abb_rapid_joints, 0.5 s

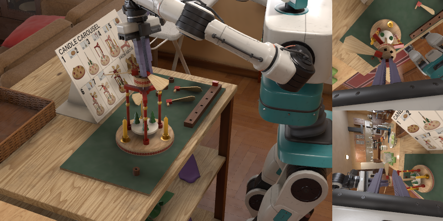R joints 79 53 -74 90 -39 42 -144, 578 -78 323, 29 92 -27, -18 -22 -96, 32. L joints 119 12 -115 65 -56 102 2, 495 132 279, -19 18 -97, -69 -72 0, 11. Torso joints 363. Base. Camera 119 1633 1109, 17 -83 -53, -98 -20 0
T_ROB_R: MoveAbsJ [79.5,52.6,-74.2,90.2,-39.2,42.4,-143.8], vmax, fine, tool0;
T_ROB_R: g_MoveTo 31.7;
T_ROB_L: MoveAbsJ [119.5,12.1,-115.2,64.8,-55.8,102.5,1.8], vmax, fine, tool0;
T_ROB_L: g_MoveTo 10.8;
Set_torso [363.4];
Set_base [0.0,0.0,0.0];

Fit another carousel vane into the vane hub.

T_ROB_L: MoveAbsJ [119.4,12.1,-115.1,64.8,-55.8,102.5,1.8], vmax, fine, tool0;
T_ROB_L: g_MoveTo 23.8;
